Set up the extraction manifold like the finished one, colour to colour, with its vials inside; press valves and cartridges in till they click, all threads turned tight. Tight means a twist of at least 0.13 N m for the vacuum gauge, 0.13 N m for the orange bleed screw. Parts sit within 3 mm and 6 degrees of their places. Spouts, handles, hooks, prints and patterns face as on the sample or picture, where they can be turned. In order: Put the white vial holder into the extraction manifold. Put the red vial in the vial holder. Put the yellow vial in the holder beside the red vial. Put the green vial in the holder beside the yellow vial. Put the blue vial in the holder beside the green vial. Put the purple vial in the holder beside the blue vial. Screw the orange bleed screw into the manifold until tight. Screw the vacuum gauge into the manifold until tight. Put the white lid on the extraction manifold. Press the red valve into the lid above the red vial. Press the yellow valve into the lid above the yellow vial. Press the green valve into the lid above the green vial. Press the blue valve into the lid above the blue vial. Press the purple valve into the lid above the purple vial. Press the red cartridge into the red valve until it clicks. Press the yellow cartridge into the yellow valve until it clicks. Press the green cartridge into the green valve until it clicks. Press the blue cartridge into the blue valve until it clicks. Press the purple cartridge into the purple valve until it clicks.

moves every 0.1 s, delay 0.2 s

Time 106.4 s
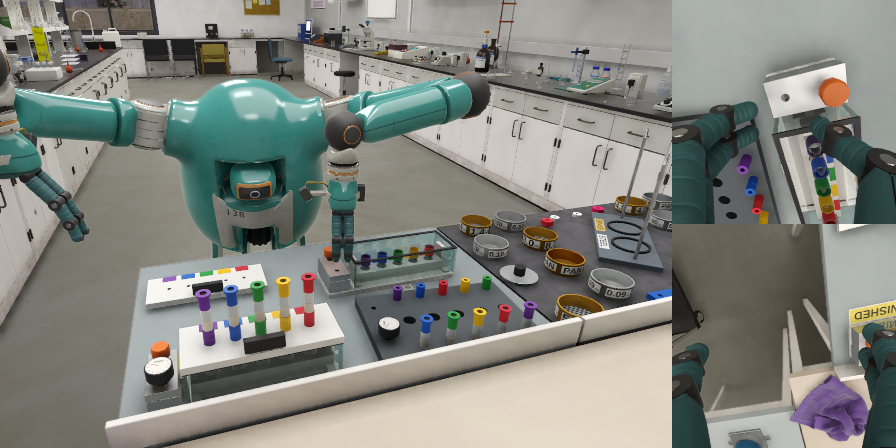C525 R384575398500600499599500515126t500425646i512574647m488574647e340541454 L503609451500600498491502600044t500531645i512470647m488470647e566539489

L504501491500464500500e497496498
L504500491499464500500e497497498
L504501492500464499500e499499498
L504500491500464500500e497498497
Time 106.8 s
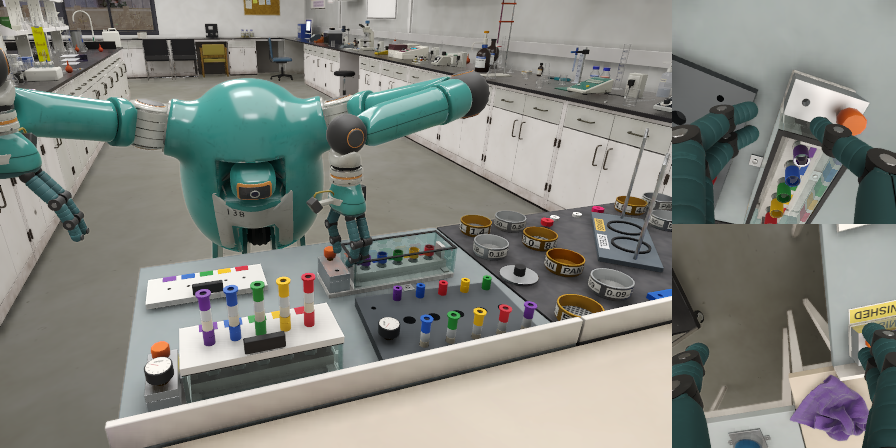C525 R384575398500600499599500515126t500425646i512574647m488574647e340541454 L505609447501600499440502580044t500531645i512470647m488470647e565539488

L504501491500463500500
L504500492500463500500
L504501492500463500500
L504501492500463500500
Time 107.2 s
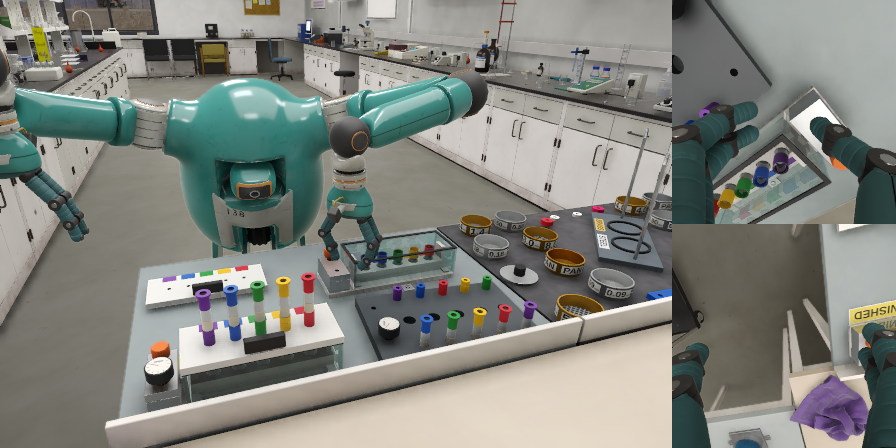C525 R384575398500600499599500515126t500425646i512574647m488574647e340541455 L506610443502600499407502537044t500531645i512470647m488470647e564538487

L504500492500464500500e496497497
L503500492501464500500e496496497
L503500492500464500500e496497497
L504501492500463499500
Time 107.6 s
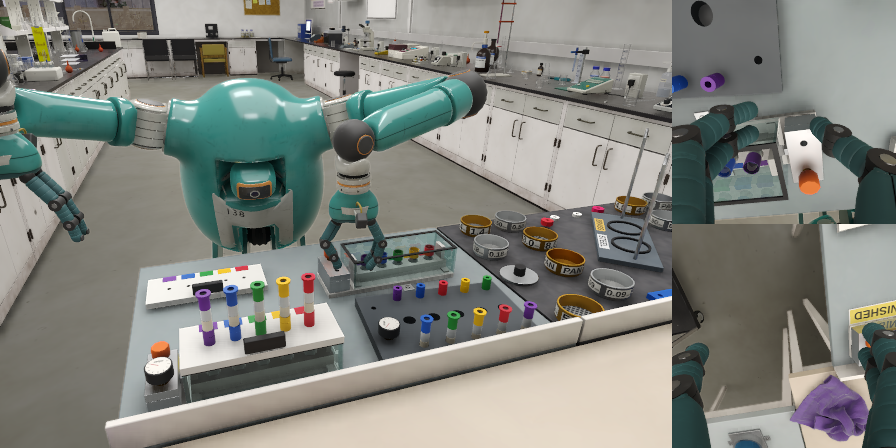C525 R384575398500600499599500515126t500425646i512574647m488574647e340541454 L508610439502600501402503483044t500531645i512470647m488470647e563538486

L504501492500463499500
L504500492500463500500
L504501492500463500500
L504501492500464500500
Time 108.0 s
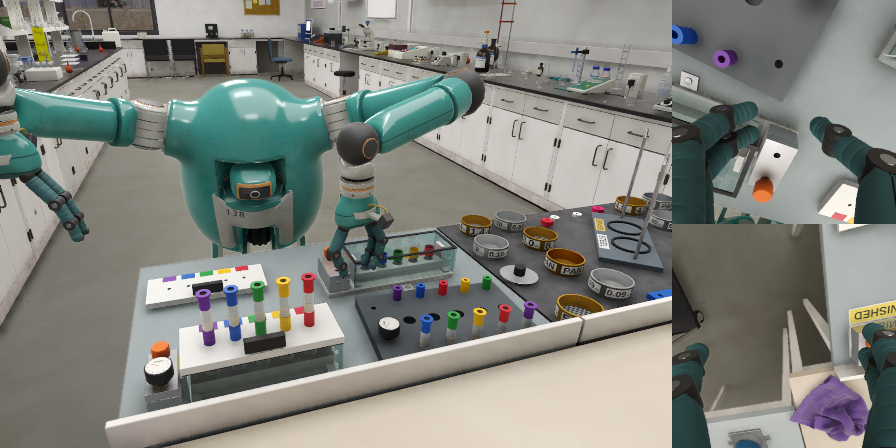C525 R384575398500600499599500515126t500425646i512574647m488574647e341541454 L510610436502600502425503434044t500531645i512470647m488470647e562537485

L504501492501464500500e497497498
L504500492501464500500e496495498
L503500492500463500500
L504500492500464499500
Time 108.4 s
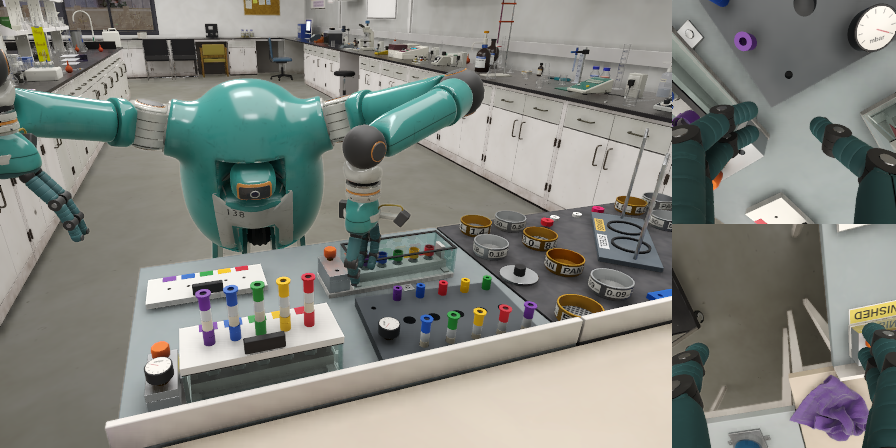C525 R384575398500600499599500515126t500425646i512574647m488574647e340541454 L512611432501600504471504404044t500531645i512470647m488470647e561537484

L504500492500463499500
L504501492500463500500
L504501491500464500500
L504501491500464500500e497497498
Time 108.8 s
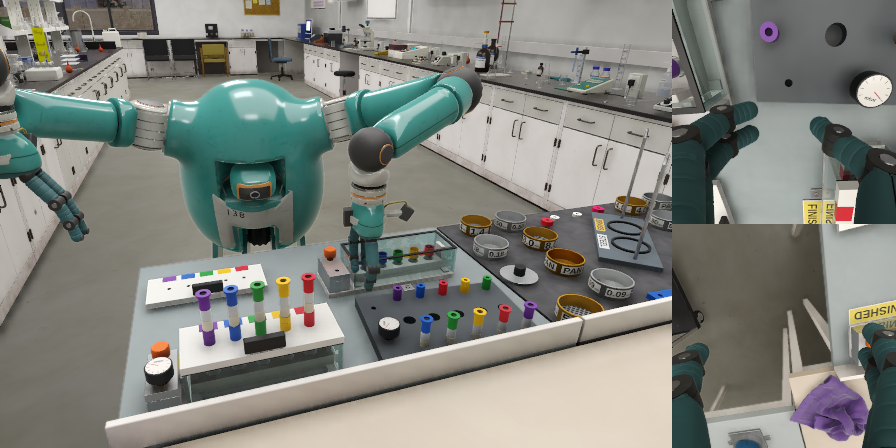C525 R384575398500600499599500515126t500425646i512574647m488574647e341541454 L513611428499600503532503405044t500531645i512470647m488470647e560536483

L504500491500463500500e496495498
L504501491500463500500
L505501491500464500500
L505500490500464500500
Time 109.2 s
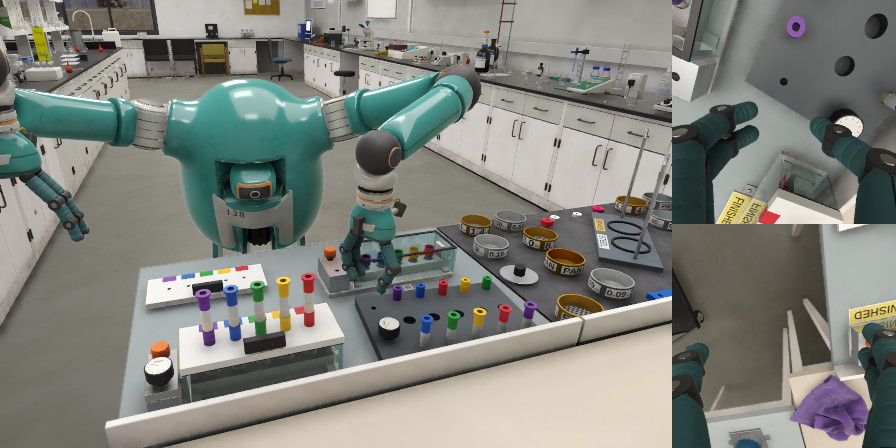C525 R384575398500600499599500515126t500425646i512574647m488574647e341541454 L515611424498600503577503436044t500531645i512470647m488470647e558535482

L505501490501463500500
L505501490501463499500
L505501490500466499500
L503501493500479500500
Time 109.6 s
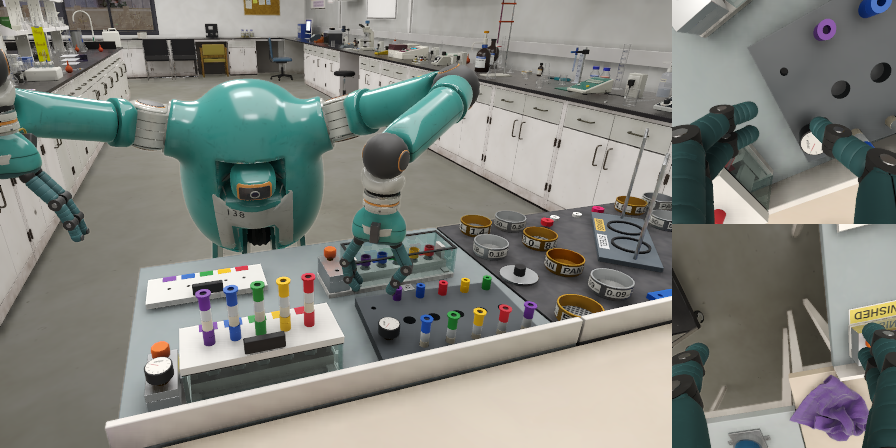C525 R384575398500600499599500515126t500425646i512574647m488574647e341541454 L517611421497600502598503479044t500531645i512470647m488470647e557535481

hold
L500500500
hold
L500500499500498500500
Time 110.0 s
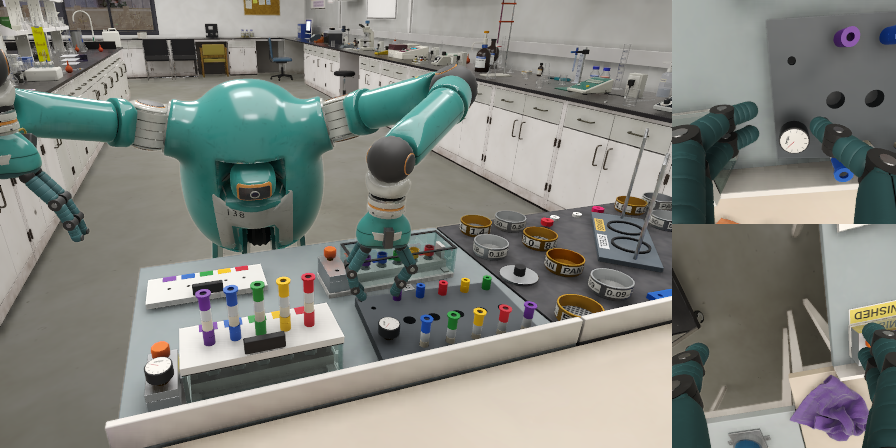C525 R384575398500600499599500515126t500425646i512574647m488574647e341541454 L518612418497600501599503512044t500531645i512470647m488470647e556535480

L503501495500485500500e497496499
L506502489500472500500
L507503484500468500500
L508506482500472500500
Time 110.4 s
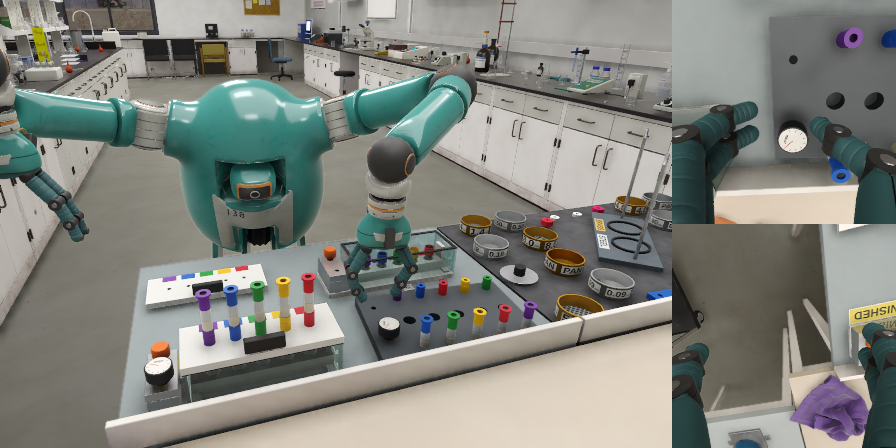C525 R384575398500600499599500515126t500425646i512574647m488574647e341541454 L519612417497600501598503521044t500531645i512470647m488470647e556535480

L508509483500484499500
L506511487
L503508493
hold
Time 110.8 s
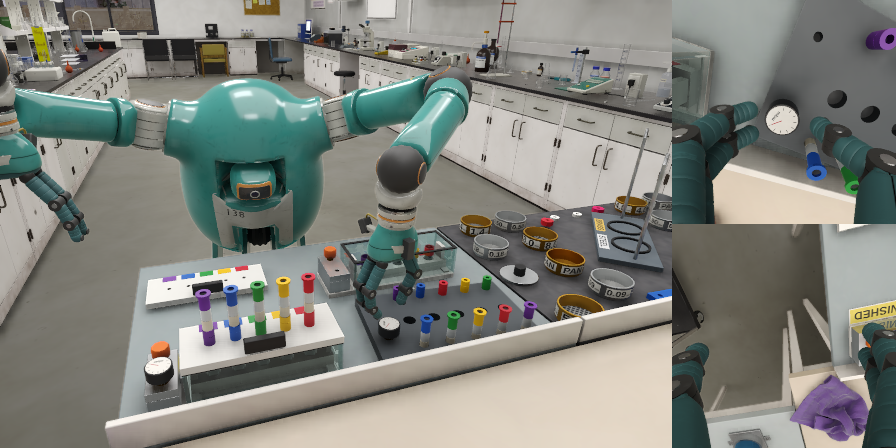C525 R384575398500600499599500515126t500425646i512574647m488574647e340541454 L523615409498600500583502556044t500531645i512470647m488470647e552537475

hold
hold
L501505500
L501510500
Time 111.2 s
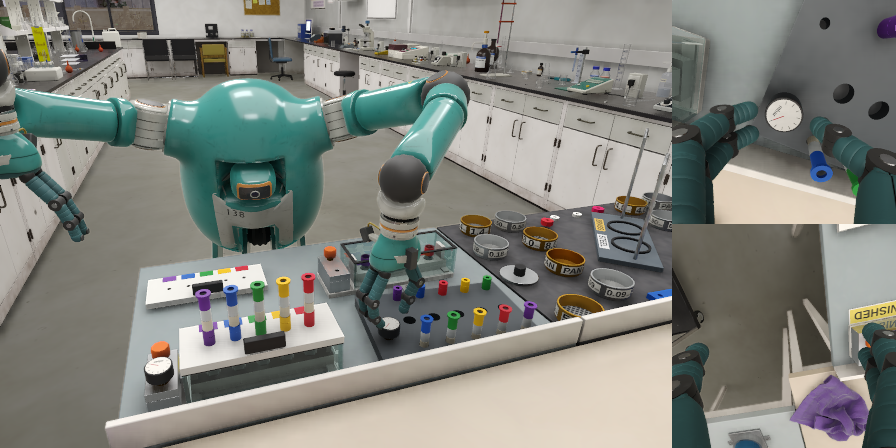C525 R384575398500600499599500515126t500425646i512574647m488574647e341541454 L523616408498600499583502556044t500531645i512470647m488470647e552538475

L501512500500500501500
L500511499
L500507500
hold
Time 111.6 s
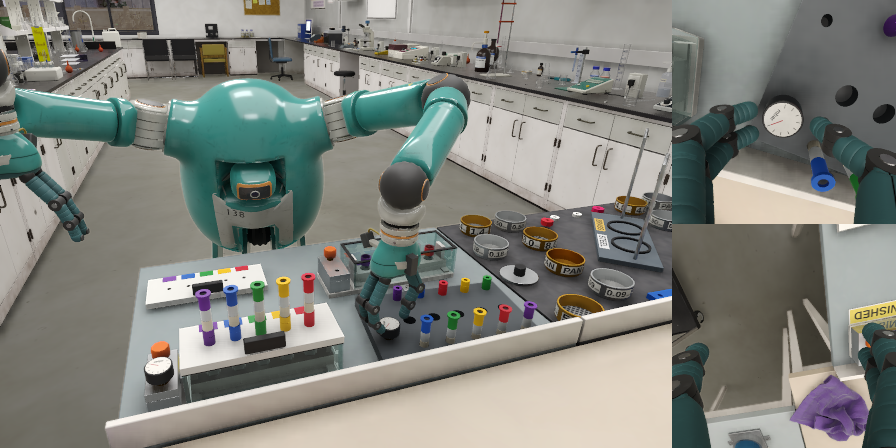C525 R384575398500600499599500515126t500425646i512574647m488574647e341541454 L523620408497600499583503556044t500531645i512470647m488470647e552539474

L500500500
hold
Lt500496500i500504500m500505500
Lt500495500i500505500m500506500
Lt500495500i500505500m500506500
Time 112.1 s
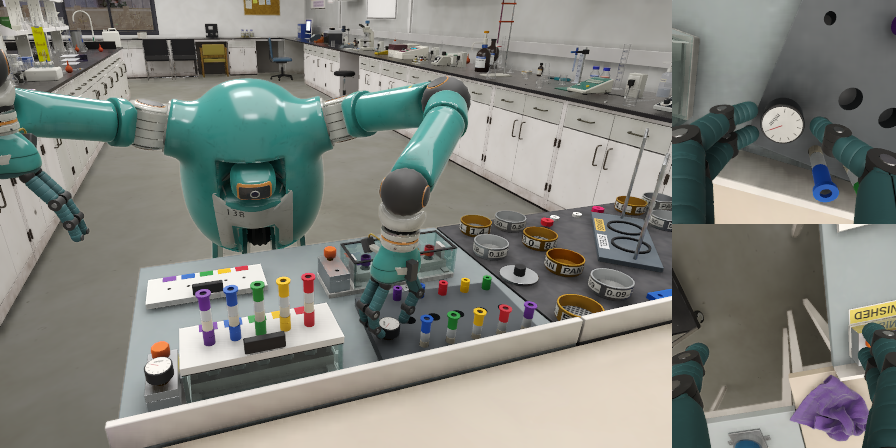C525 R384575398500600499599500515126t500425646i512574647m488574647e340541454 L523621408497600499583503556044t500531645i512470647m488471647e552540474

Lt500495500i500505500m500506500
Lt500495500i500505500m500506500
Lt500501500i500505500m500501500
L500499500t500496499i500502499m500504499
L500498500t500490497i500506498m500508497
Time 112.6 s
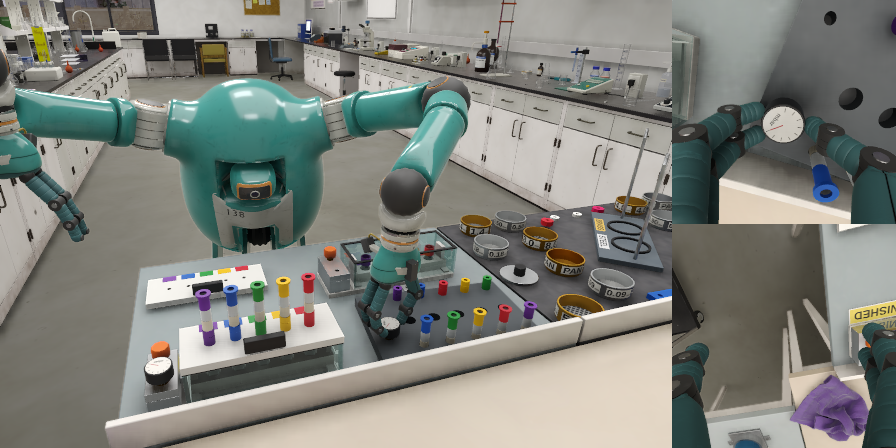C525 R384575398500600499599500515126t500425646i512574647m488574647e340541454 L523621408497600499583503556032t500525646i512476647m488477647e552540474

L500495500t500483495i500509497m500512496
L500488500t500483494i500511497m500512496
L499484502m500513496
L493485513500505500500i500512497
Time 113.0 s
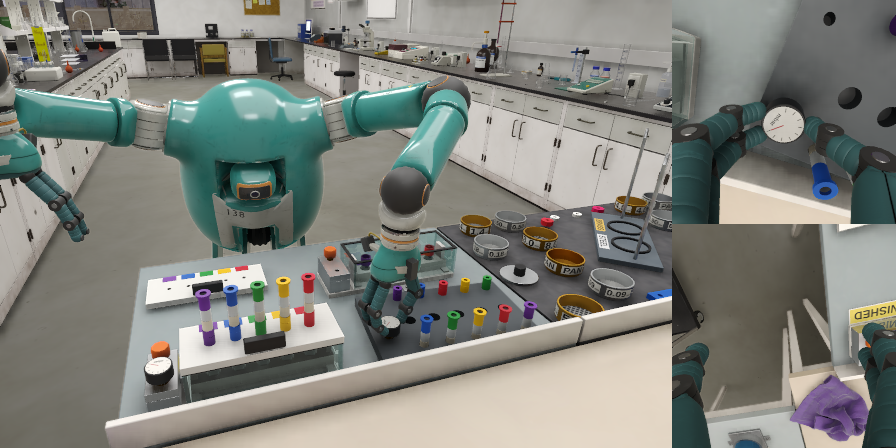C525 R384575398500600499599500515126t500425646i512574647m488574647e340541454 L523620408497600499583503556030t500525645i512477646m488478647e552540474

L487488524500512500500
L484489531500522500500
L483489533500529500500
L484490531500532500500e508490513
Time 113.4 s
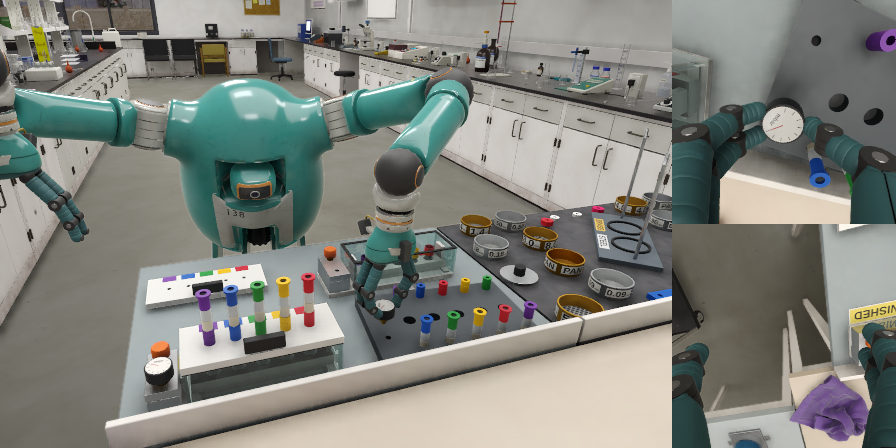C525 R384575398500600499599500515126t500425646i512574647m488574647e340541454 L520614413497600499587503549029t500524645i512477647m488478647e554536478

L485491528500533500500
L486491527500534500500
L486491527501533500500
L486491528501532500500
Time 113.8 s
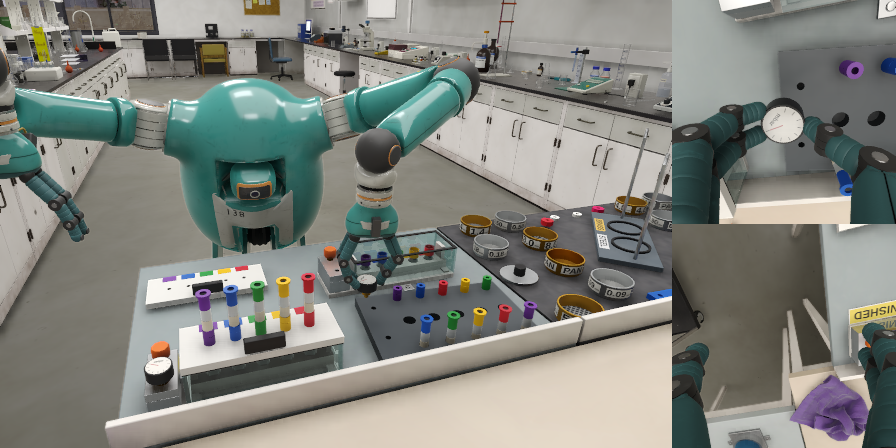C525 R384575398500600499599500515126t500425646i512574647m488574647e340541454 L513610427497600500600503505029t500524645i512477647m488478647e558532484

L484491530501532500500
L482491533500529501500e503492509
L482492535500524501500
L486497527500513500500
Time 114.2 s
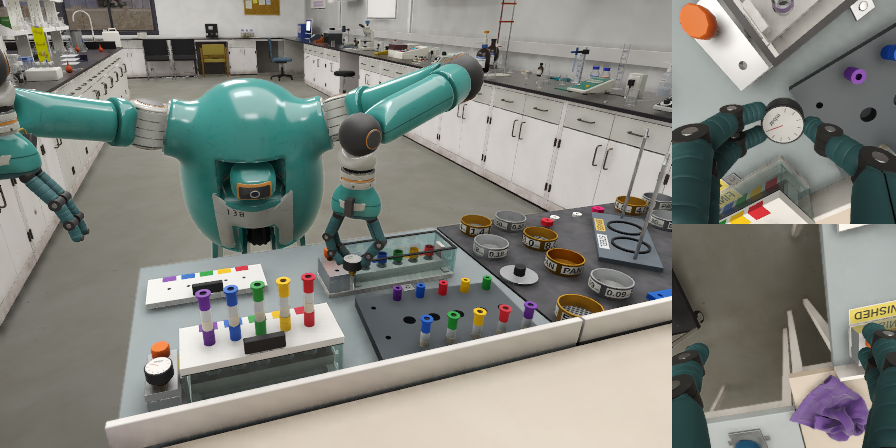C525 R384575398500600499599500515126t500425646i512574647m488574647e340541454 L507606439498600502590503457029t500524645i512477647m488478647e561531487

L491502517501504500500
L496503507
L499502502
hold
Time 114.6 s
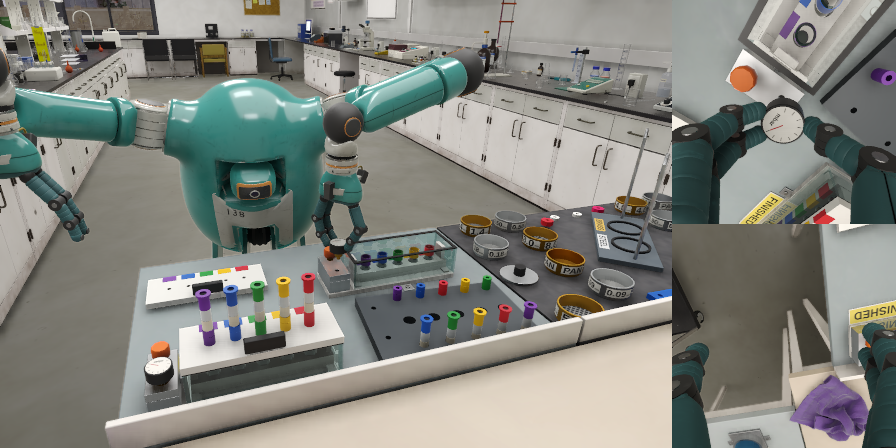C525 R384575398500600499599500515126t500425646i512574647m488574647e341541454 L500605451498600503578504437029t500524645i512477647m488478647e562529490

hold
L500504499501501499500
L499508499501502499500
L499511500
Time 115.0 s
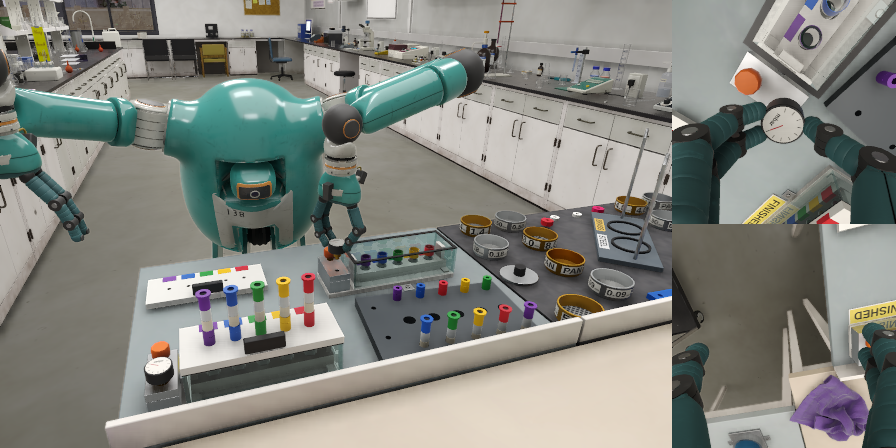C525 R384575398500600499599500515126t500425646i512574647m488574647e341541454 L500605451498600504578504437029t500524645i512477647m488478647e561529489

L500512500
L500510500
L500507500
L500505500
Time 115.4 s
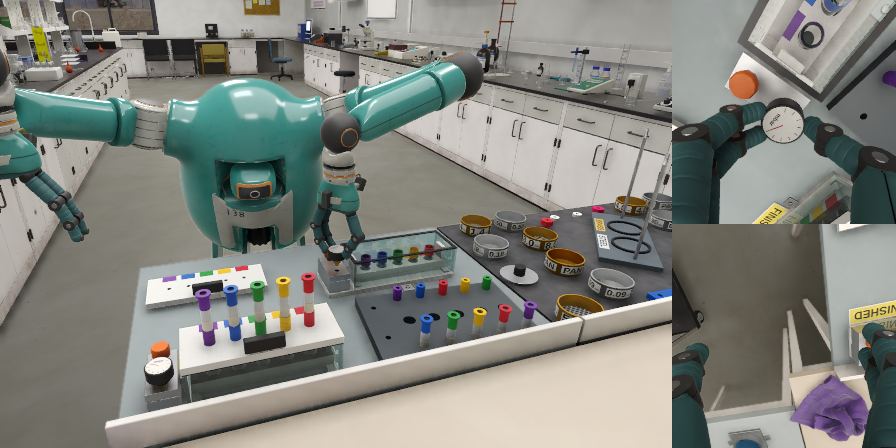C525 R384575398500600499599500515126t500425646i512574647m488574647e340541454 L500610451499600504577504436029t500524645i512477647m488478647e561531487

L500505500
L500504500
L500503500
L500502500
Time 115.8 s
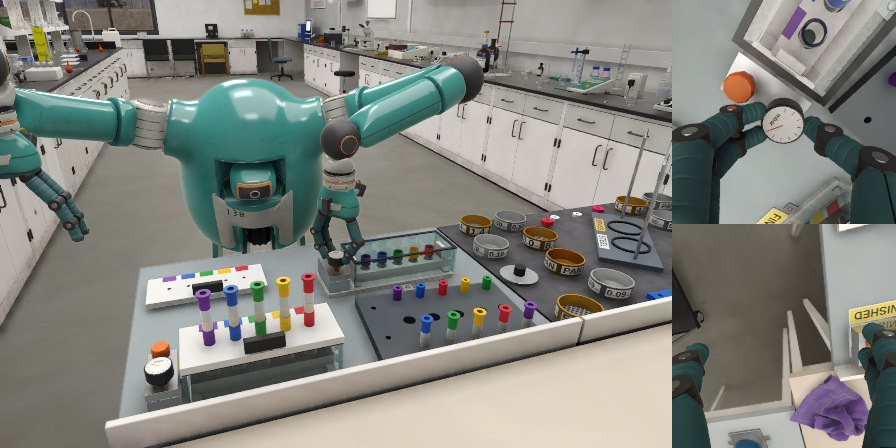C525 R384575398500600499599500515126t500425646i512574647m488574647e340541454 L500612451499600504577504436029t500524645i512477647m488478647e561531487

hold
hold
L500502500500513500500
L499502500500528500500
L499502500500543500500e498503496
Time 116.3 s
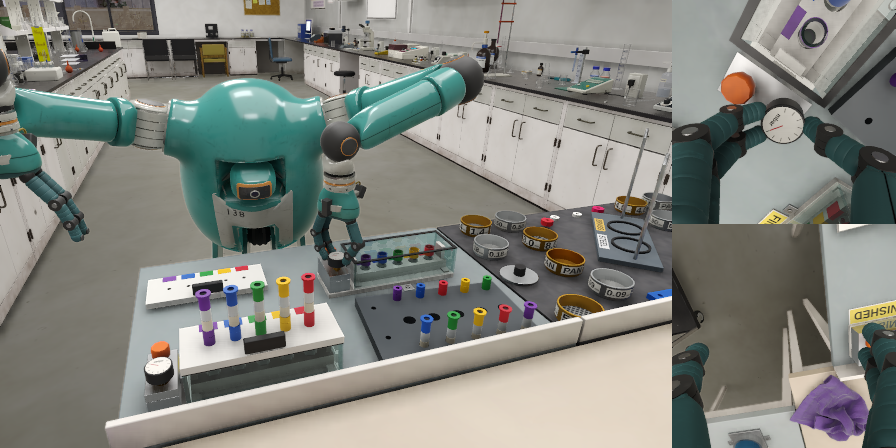C525 R384575398500600499599500515126t500425646i512574647m488574647e340541454 L500613451499600504572504431029t500524645i512477647m488478647e561532487

L499502500500553500500
L499502500500558500500e498503496
L499502501500560500500
L499502501500560500500
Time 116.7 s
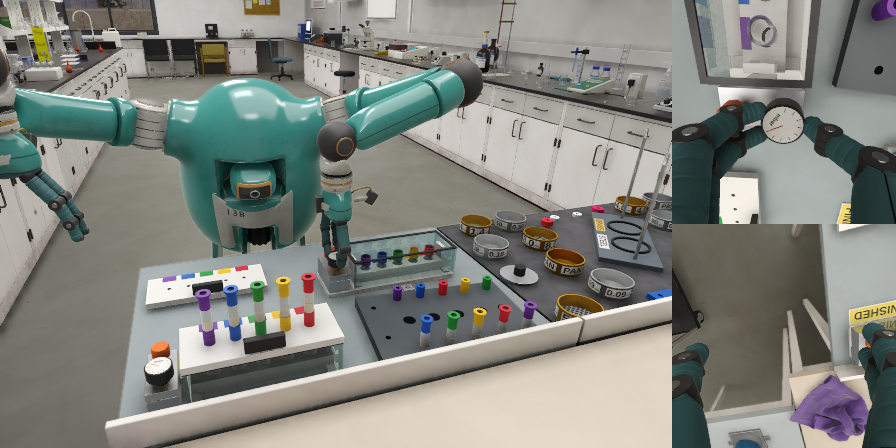C525 R384575398500600499599500515126t500425646i512574647m488574647e340541454 L500613451501600504519504402029t500524645i512477647m488478647e561533486

L499502501500559501500e500503499
L500502501500559501500
L500502501500559500500
L500502501500559500500
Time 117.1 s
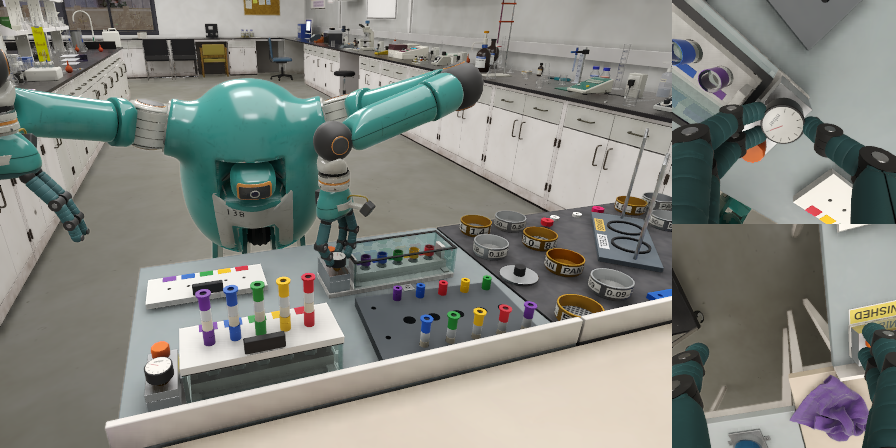C525 R384575398500600499599500515126t500425646i512574647m488574647e340541454 L500613451504600502436504423029t500524645i512477647m488478647e560534485

L500502501500559500500e503502502
L500502501500560500500
L500502501500560500500
L501502500500559501500e504505504
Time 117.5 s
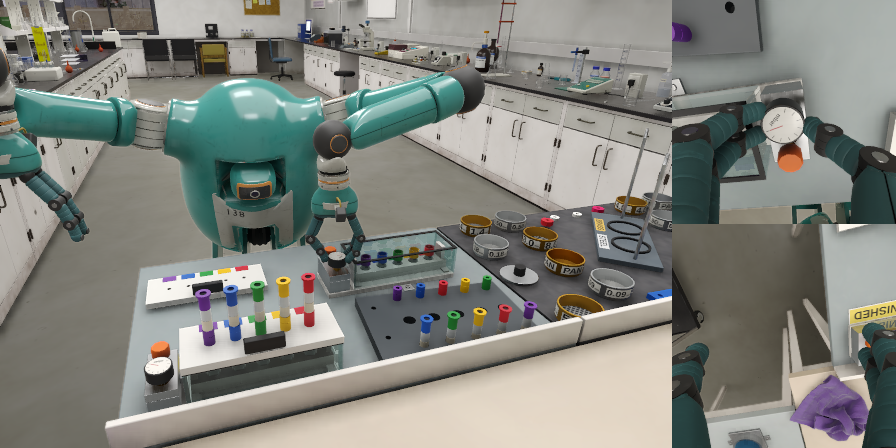C525 R384575398500600499599500515126t500425646i512574647m488574647e340541454 L500613452504600499400504500029t500524645i512477647m488478647e562536485

L501502500501559501500
L501502500500559500500
L501502500500560501500e504504504
L501502500500559501500
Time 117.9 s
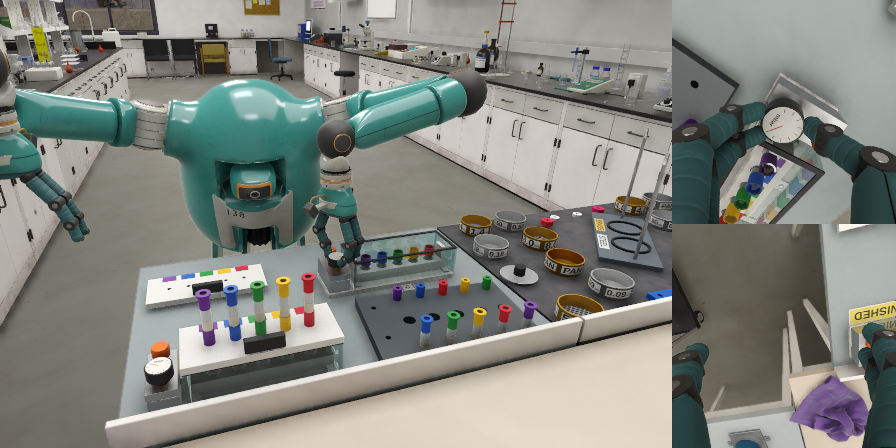C525 R384575398500600499599500515126t500425646i512574647m488574647e341541454 L500613452501600497436503576029t500524645i512477647m488478647e563538487

L501502500500559500500
L501502500500559500500e502505501
L500502499501557500500
L500502499501548500500
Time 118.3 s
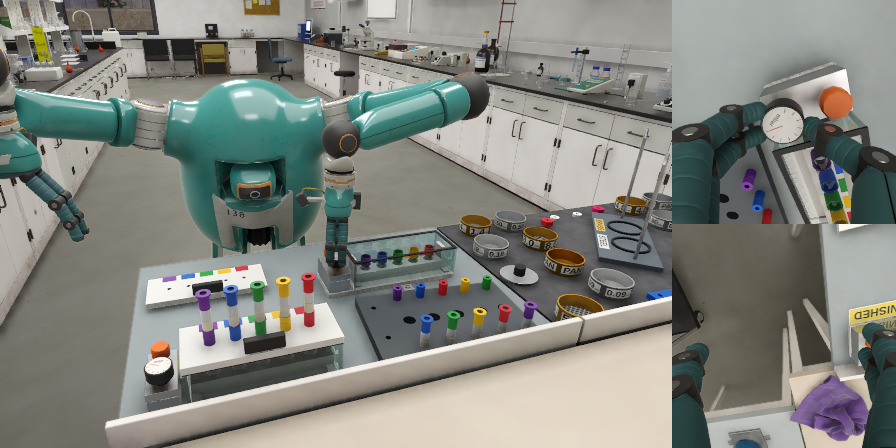C525 R384575398500600499599500515126t500425646i512574647m488574647e341541454 L500613452498600497518503598029t500524645i512477647m488478647e566540488

L500502500500537500500e501501500
L500502500500521500500
hold
hold
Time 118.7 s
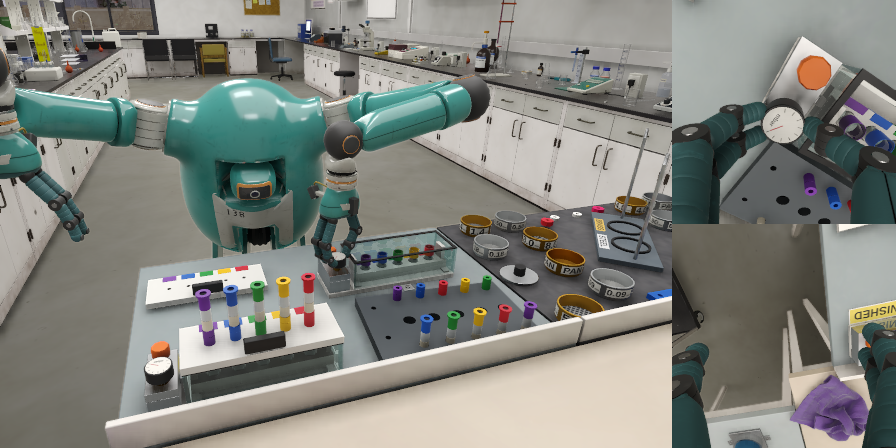C525 R384575398500600499599500515126t500425646i512574647m488574647e340541454 L500613451497600499573503569029t500524645i512478647m488478647e566541488

hold
L500501500t500489497i500509497m500510498
L500500500t500496499i500503499m500503499
L500497501t500501500i500499500m500499500
L500493501499498499500t500502500i500498500m500498500
L500493501499487499500t500503500i500497500m500497500
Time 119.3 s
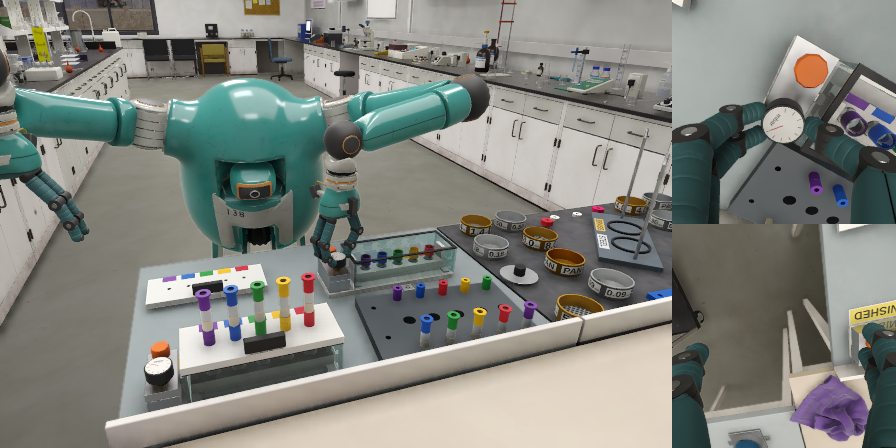C525 R384575398500600499599500515126t500425646i512574647m488574647e340541454 L500613451497600500574503567031t500525645i512477647m488477647e566541488

L500495501500473499500t500504500i500496500m500496500
L499498500500458499500t500503500i500496500m500495500
L499500500500447500500e496495498
L499500500500443500500t500501500
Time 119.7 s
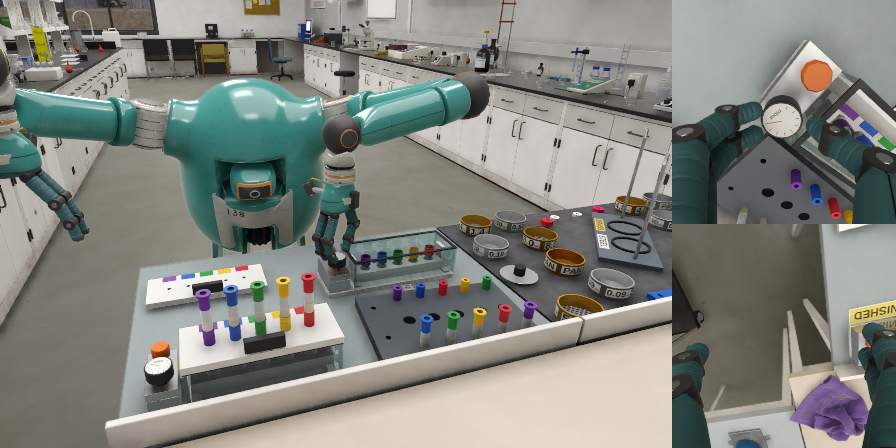C525 R384575398500600499599500515126t500425646i512574647m488574647e340541454 L500611452499600498553502585038t500529645i512473647m488473647e566540489

L499500500500442500500
L499500500500441500500e495494497
L499500499500441500500
L499500499500442500500
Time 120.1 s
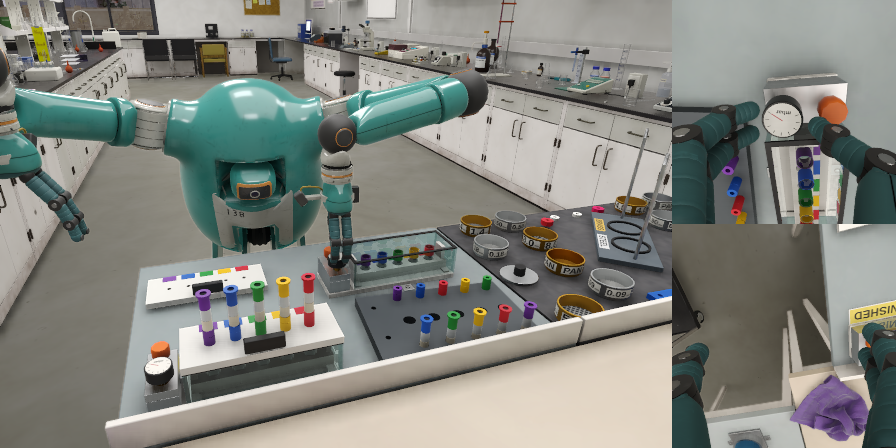C525 R384575398500600499599500515126t500425646i512574647m488574647e341541454 L500611452501600498460503592042t500530645i512471647m488471647e564537487

L500501500501442500500e495495497
L500500500501441500500
L499500499500441499500
L500500499500441499500e497496498
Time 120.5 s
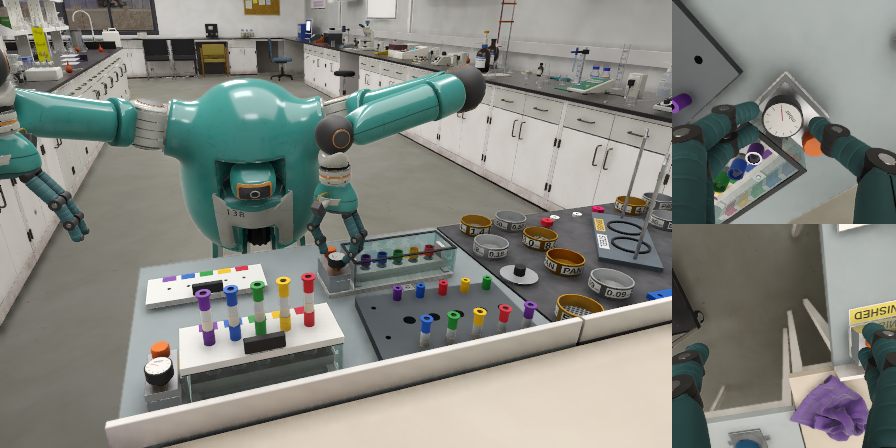C525 R384575398500600499599500515126t500425646i512574647m488574647e341541454 L500611452503600500404503528042t500530645i512471647m488471647e562535486

L500500499500442500500
L500500499500442500500
L501501500500441499500e499495501
L501500499500441499500
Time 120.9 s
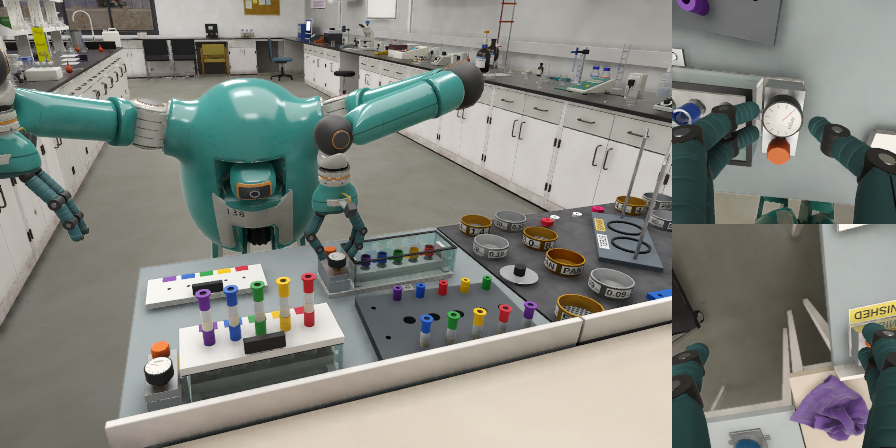C525 R384575398500600499599500515126t500425646i512574647m488574647e340541455 L500611451503600502411503454042t500530645i512471647m488471647e561534486

L500499499500442500500e499495502
L501500500500442500500
L501500500500441500500e500494504
L501500500500441500500
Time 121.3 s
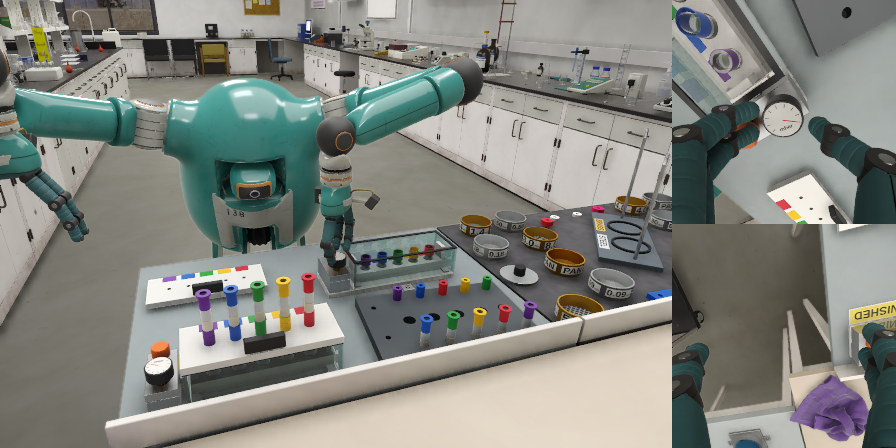C525 R384575398500600499599500515126t500425646i512574647m488574647e340541454 L500610451501600504478504402042t500530645i512471647m488471647e561532486

L501500500500441499500
L501500501501442499500e500495503
L500500501500442500500
L500500501500442500500e499493504
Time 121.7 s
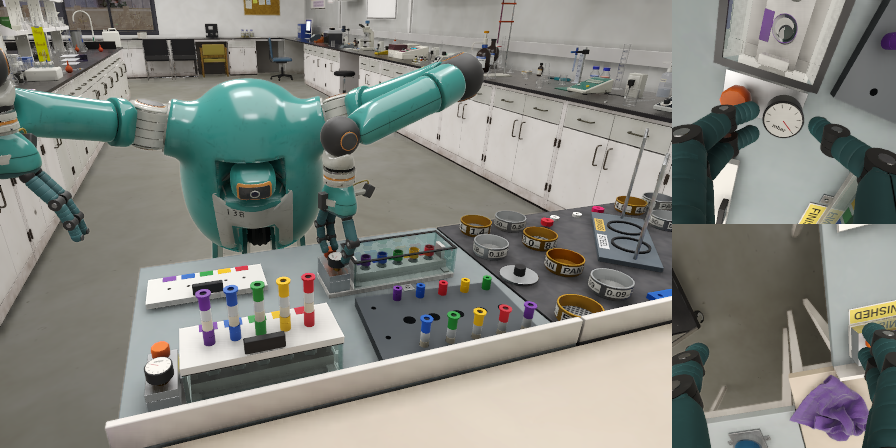C525 R384575398500600499599500515126t500425646i512574647m488574647e341541454 L500611451499600503562503421042t500530645i512471647m488471647e561530488

L501500501500443500500
L500501500500452500500
L500503500500464500500
L500504500500481500500
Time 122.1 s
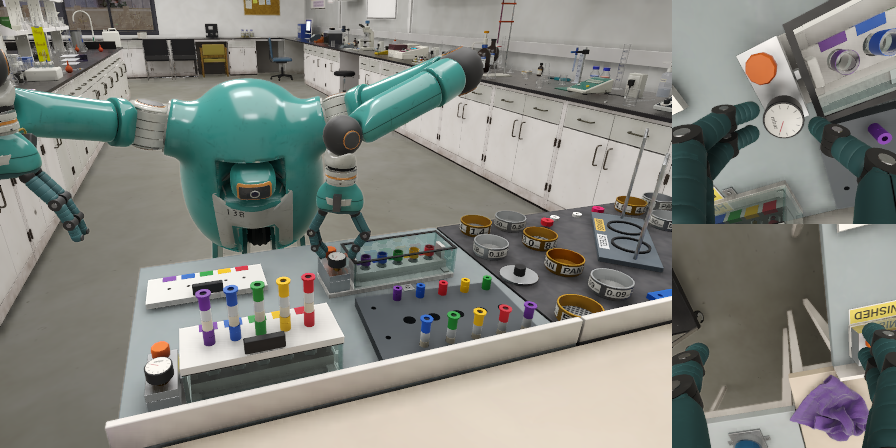C525 R384575398500600499599500515126t500425646i512574647m488574647e341541454 L500611451497600501600503494042t500530645i512471647m488471647e561528490

L500505500500494500500
hold
hold
Lt500496501i500505500m500505500
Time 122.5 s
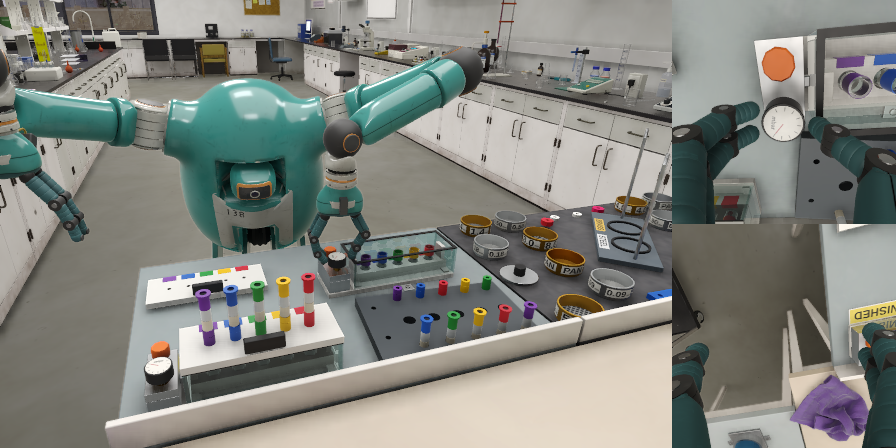C525 R384575398500600499599500515126t500425646i512574647m488574647e340541454 L500612451497600500598503518042t500530645i512471647m488471647e561528489

Lt500495501m500506500
Lt500495500i500505500m500506500
L499502500501503500500t500494500i500505500m500506500
L500502500501514500500t500494500i500501500m500502500
L500503500500527501500t500496499i500502499m500503499e500502499
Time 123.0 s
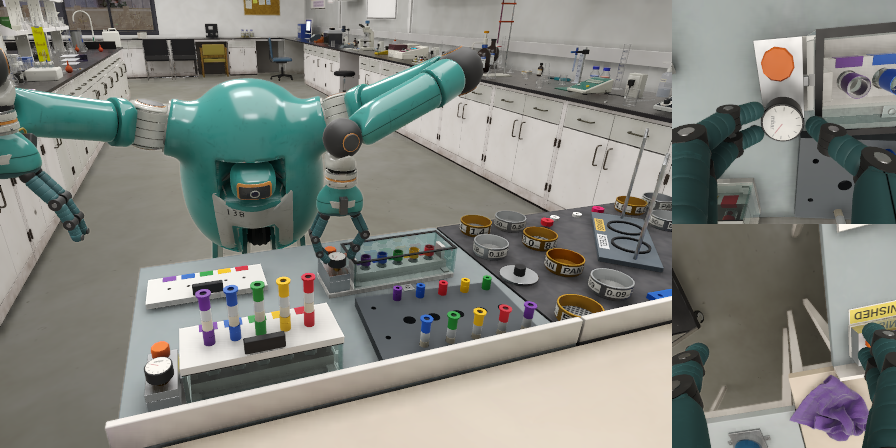C525 R384575398500600499599500515126t500425646i512574647m488574647e341541454 L501612451497600500598503518035t500527646i512475647m488475647e561528489

L500502500500542501500t500491497i500507498m500508498
L499502499500553501500t500486495i500512497m500512496
L499502499500559500500t500485494i500513496m500513495e500505496
L499501499500559500500
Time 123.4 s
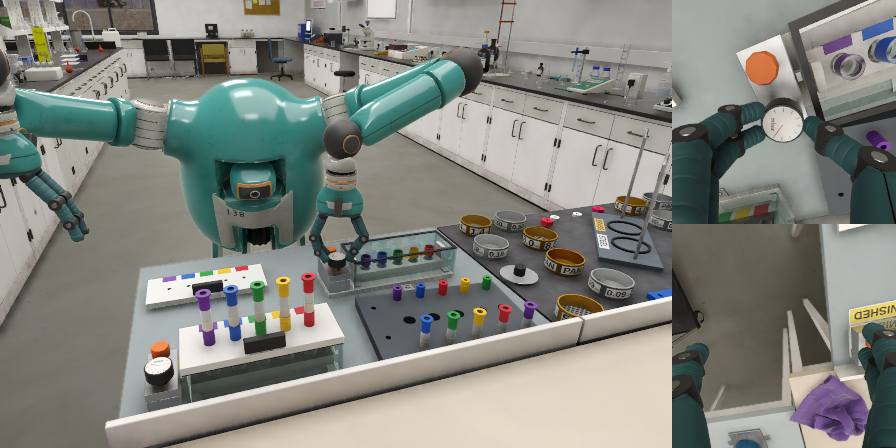C525 R384575398500600499599500515126t500425646i512574647m488574647e341541454 L500612451497600502596503471031t500525646i512477647m488477647e561530488

L499501499500559500500i500511497
L499501499500559501500t500485495m500512497e500504497
L499501500500559501500
L499500500500558500500
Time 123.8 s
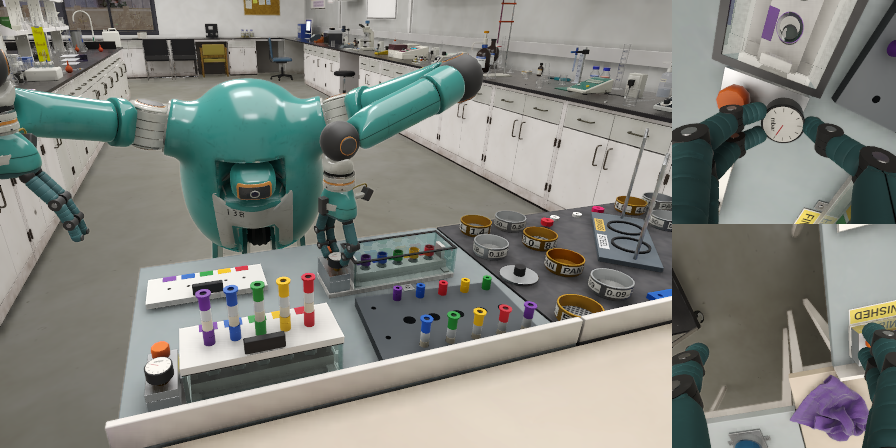C525 R384575398500600499599500515126t500425646i512574647m488574647e341541454 L500613451500600504538504408029t500524645i512478646m488478646e560531486

L499501500500559500500e500504497
L499501500500559501500
L499501500500559501500
L499501500500558501500e501504499
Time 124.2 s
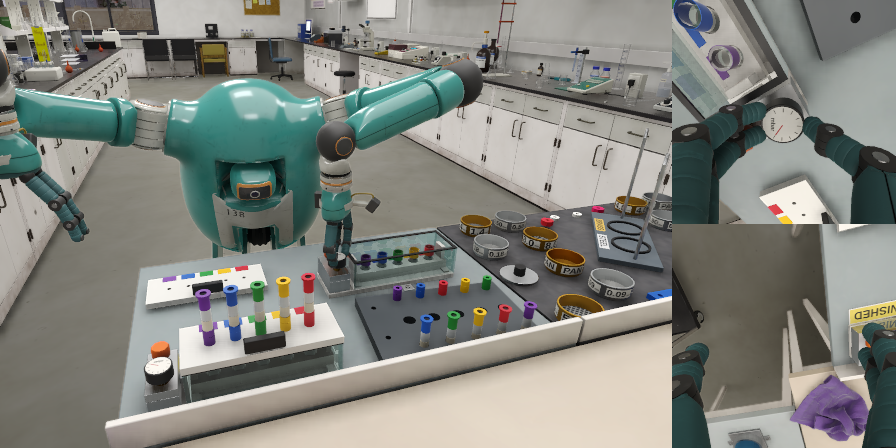C525 R384575398500600499599500515126t500425646i512574647m488574647e341541454 L500613451502600504464504407030t500524645i512477646m488478647e560533485

L499501501499558500500
L499501501499559500500e502502501
L500501501500559501500
L500501501500558501500
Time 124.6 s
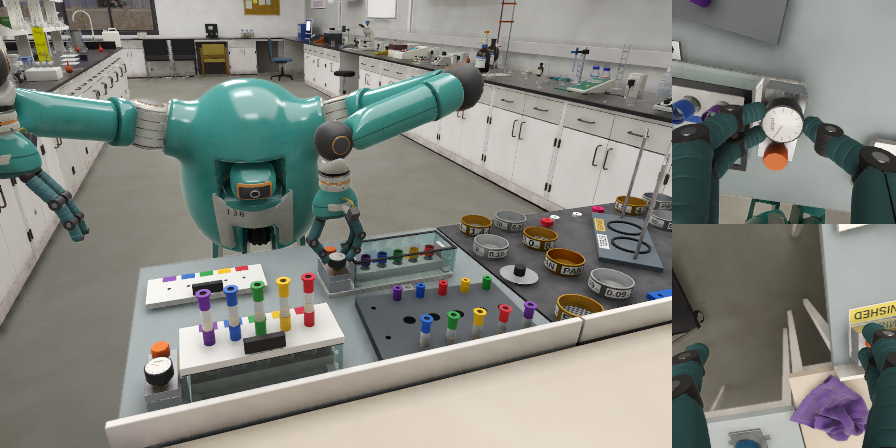C525 R384575398500600499599500515126t500425646i512574647m488574647e340541454 L500613451504600502405504468030t500524645i512477646m488477647e561535485

L500501501500559501500e502503502
L500500501500559500500
L500500500500559500500
L500501500500558501500e504505503
